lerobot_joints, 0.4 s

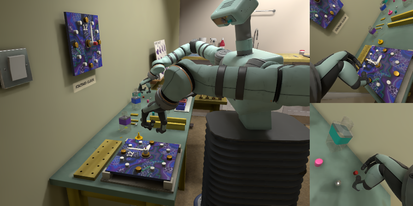R joints 93 88 -99 104 -125 46 -137, 559 -374 22, -4 1 -100, 100 -6 -4, 12, tips 15 22 91, 14 57 92, 5 36 62. L joints 133 124 -120 120 123 -62 4, 420 399 143, 0 0 -100, -87 50 0, 8, tips 15 -25 90, 15 -54 91, 6 -37 62. Torso joints 187. Base. Camera 361 946 430, 9 -94 -34, -100 -10 -1
{"right_j1.pos": 92.6, "right_j2.pos": 88.3, "right_j3.pos": -98.5, "right_j4.pos": 104.1, "right_j5.pos": -125.3, "right_j6.pos": 46.5, "right_j7.pos": -136.5, "right_grip.pos": 14, "right_thumb_x.pos": 14.6, "right_thumb_y.pos": 22.5, "right_thumb_z.pos": 90.5, "right_index_x.pos": 14.4, "right_index_y.pos": 56.9, "right_index_z.pos": 91.8, "right_middle_x.pos": 5.3, "right_middle_y.pos": 36.3, "right_middle_z.pos": 62.2, "left_j1.pos": 133.0, "left_j2.pos": 123.9, "left_j3.pos": -120.3, "left_j4.pos": 120.5, "left_j5.pos": 123.2, "left_j6.pos": -61.8, "left_j7.pos": 3.8, "left_grip.pos": 9, "left_thumb_x.pos": 15.0, "left_thumb_y.pos": -25.0, "left_thumb_z.pos": 89.9, "left_index_x.pos": 14.6, "left_index_y.pos": -53.8, "left_index_z.pos": 91.4, "left_middle_x.pos": 5.6, "left_middle_y.pos": -36.6, "left_middle_z.pos": 62.5, "t1.pos": 186.7, "forward.pos": 0.0, "left.pos": 0.0, "turn_left.pos": 0.0}

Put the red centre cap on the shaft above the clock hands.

{"right_j1.pos": 92.1, "right_j2.pos": 87.5, "right_j3.pos": -98.2, "right_j4.pos": 103.5, "right_j5.pos": -127.4, "right_j6.pos": 47.0, "right_j7.pos": -133.7, "right_grip.pos": 12, "right_thumb_x.pos": 14.7, "right_thumb_y.pos": 23.2, "right_thumb_z.pos": 90.7, "right_index_x.pos": 14.9, "right_index_y.pos": 53.7, "right_index_z.pos": 91.7, "right_middle_x.pos": 5.3, "right_middle_y.pos": 36.5, "right_middle_z.pos": 61.5, "left_j1.pos": 133.0, "left_j2.pos": 123.9, "left_j3.pos": -120.3, "left_j4.pos": 120.5, "left_j5.pos": 123.2, "left_j6.pos": -61.8, "left_j7.pos": 3.8, "left_grip.pos": 10, "left_thumb_x.pos": 15.0, "left_thumb_y.pos": -24.8, "left_thumb_z.pos": 89.9, "left_index_x.pos": 14.4, "left_index_y.pos": -53.8, "left_index_z.pos": 91.3, "left_middle_x.pos": 5.6, "left_middle_y.pos": -36.7, "left_middle_z.pos": 61.9, "t1.pos": 186.7, "forward.pos": 0.0, "left.pos": 0.0, "turn_left.pos": 0.0}
